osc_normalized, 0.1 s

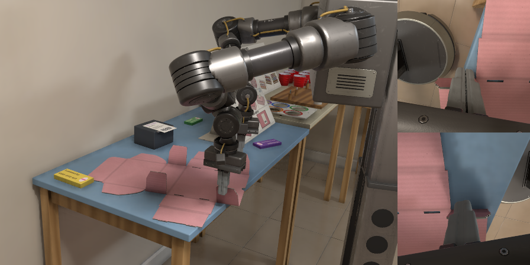R 338 -105 71, 0 3 -100, -98 -17 -1, 0. L 349 206 66, 0 -3 -100, 97 -23 1, 0. Base. Camera 203 1336 629, 18 -93 -33, -98 -21 5

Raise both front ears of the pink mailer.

[0.004, 0.017, 0.003, 0.016, -0.002, 0.001, 0.99, 0.001, -0.019, 0.007, -0.014, 0.007, 0.002, 0.91, 0.000, 0.000, 0.000]
